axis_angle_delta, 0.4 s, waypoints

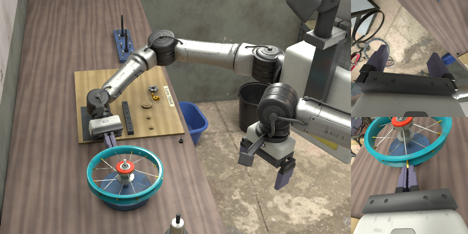R 593 -349 912, 28 88 -39, 95 -30 0, 2. L 500 136 1140, 0 0 -100, 0 -100 0, 94. Base. Camera 1157 561 1830, -54 -60 -60, -77 64 5

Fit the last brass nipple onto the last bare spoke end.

right position: 0.2 0.3 0.0; rotation: -0.30 -0.95 -0.13 3.7; gripper: 0.0
base: 0.0 0.0 0.0
